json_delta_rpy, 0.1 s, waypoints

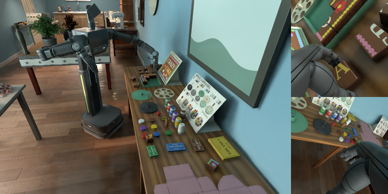R 392 -378 289, 0 0 -100, 100 0 0, 81, tips 13 -10 103, 18 89 104, 3 90 105, -11 90 102, -24 88 86. L 551 411 36, -14 20 -97, -56 79 25, 57, tips 12 -5 105, 20 -74 105, 5 -74 106, -8 -34 55, -18 -33 50. Base. Camera 1364 -1234 806, -42 74 -53, 87 50 2

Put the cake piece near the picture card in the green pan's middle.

{"right": {"position": {"x": 0.0, "y": 0.1, "z": 0.0}, "rotation": {"roll": -0.1, "pitch": 0.2, "yaw": -0.1}, "thumb": {"thumb_x": -0.1, "thumb_y": 0.1, "thumb_z": 0.0}}, "left": {"position": {"x": 0.8, "y": 0.2, "z": 0.9}, "rotation": {"roll": 0.1, "pitch": 0.1, "yaw": 1.0}, "grip": 0.59, "thumb": {"thumb_x": 0.0, "thumb_y": -4.0, "thumb_z": 0.0}, "index": {"index_x": 0.0, "index_y": 5.7, "index_z": 0.0}, "middle": {"middle_x": 0.0, "middle_y": 7.2, "middle_z": 0.0}, "ring": {"ring_x": 0.0, "ring_y": -0.3, "ring_z": -0.7}, "little": {"little_x": 0.1, "little_y": 0.0, "little_z": 0.1}}, "base": {"forward": -0.6, "left": 0.7, "turn_left": -0.1}}
